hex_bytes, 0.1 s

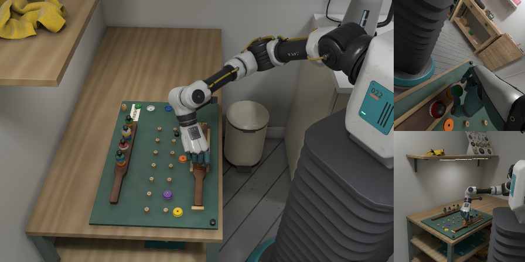R 12 977 833, 0 100 0, 40 0 -92, 24, tips 16 20 107, 17 74 108, 7 44 73, -10 40 65, -22 39 59. Base. Camera 1048, 0 71 70, 100 0 0

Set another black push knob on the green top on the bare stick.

7BB8397E57FD80280FC0280080080080080080080080380C800800800800800800800800800
